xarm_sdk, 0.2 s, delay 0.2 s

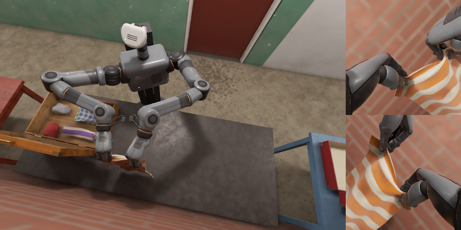R 571 -308 1197, 49 -25 -83, 84 -10 53, 1, tips 15 35 124, 24 52 126, 6 53 127, -13 48 121. L 637 -187 1246, 41 -22 -88, -64 62 -45, 0, tips 16 -40 124, 24 -51 125, 6 -51 126, -13 -48 121. Base. Camera 769 -72 1999, -36 15 -92, 31 95 3
right.set_servo_cartesian([571.3, -307.6, 1196.9, 147.7, 9.2, 77.3])
right.set_gripper_position(11)
right.move_thumb(14.9, 35.1, 123.9)
right.move_index(23.9, 52.4, 125.5)
right.move_middle(5.6, 53.2, 126.6)
right.move_ring(-12.7, 48.4, 121.5)
left.set_servo_cartesian([636.8, -187.4, 1245.9, -152.9, 6.9, -130.8])
left.set_gripper_position(0)
left.move_thumb(16.1, -39.6, 124.1)
left.move_index(23.8, -51.0, 125.1)
left.move_middle(5.6, -51.5, 125.6)
left.move_ring(-12.6, -47.7, 121.1)
base.move(0.0, 0.0, 0.0)

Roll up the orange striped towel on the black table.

right.set_servo_cartesian([589.0, -298.9, 1197.1, 147.7, 9.2, 78.0])
right.set_gripper_position(0)
right.move_thumb(23.4, 78.9, 99.9)
right.move_index(22.0, 24.9, 111.6)
right.move_middle(5.6, 36.2, 117.2)
right.move_ring(-13.0, 47.9, 120.9)
left.set_servo_cartesian([652.7, -176.5, 1246.4, -153.0, 7.0, -129.8])
left.move_thumb(23.6, -82.4, 99.2)
left.move_index(21.9, -24.5, 111.5)
left.move_middle(5.6, -36.2, 117.2)
left.move_ring(-13.0, -47.9, 121.1)
base.move(-11.8, 0.1, -1.4)
